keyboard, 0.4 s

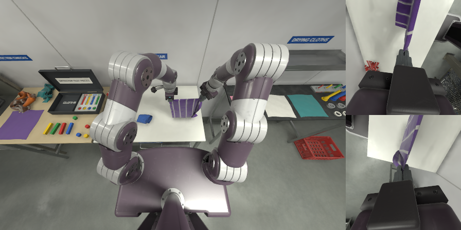R 186 598 463, -21 97 10, -47 -19 86, 6. L -18 600 460, 0 99 13, 0 13 -99, 2. Base. Head 0 60. Camera 1762, 0 87 50, 100 0 0

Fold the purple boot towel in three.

R> d1 r20 w27 i2 q4 j3 L> r20 w26 i2
